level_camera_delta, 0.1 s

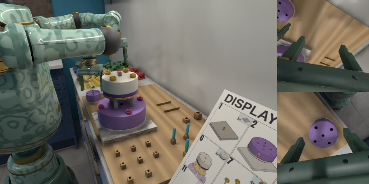R -234 346 833, -1 99 -10, -99 0 11, 91. L -106 239 930, 11 98 -15, 79 1 62, 80. Base. Camera 431, 0 40 91, 100 1 0

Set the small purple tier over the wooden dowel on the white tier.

R502502502500500500500 L500500500 B500500500
